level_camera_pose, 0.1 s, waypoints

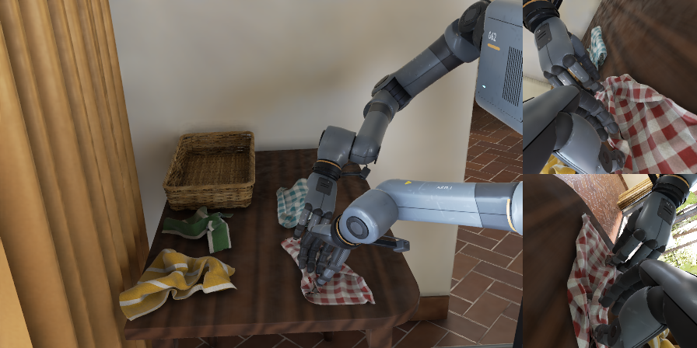R 84 602 1026, -38 92 -1, -11 -5 -99, 23, tips 17 27 124, 25 66 125, 6 66 124, -14 67 121. L 91 609 893, -38 93 -1, 16 5 -99, 22, tips 17 -27 123, 25 -67 125, 6 -66 124, -14 -67 121. Base. Camera 648, -2 40 92, 100 4 0
R521650506462592499489495401023t500500500i500500500m500500500r500500500 L523652473462593499516505401022t500500500i500500500m500500500r500500500 B500500500

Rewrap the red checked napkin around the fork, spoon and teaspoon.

R521649506463593499488495401027t500496500i500503500m500503500r500503500 L523652473462593499516505401028t500504500i500496500m500496500r500496500
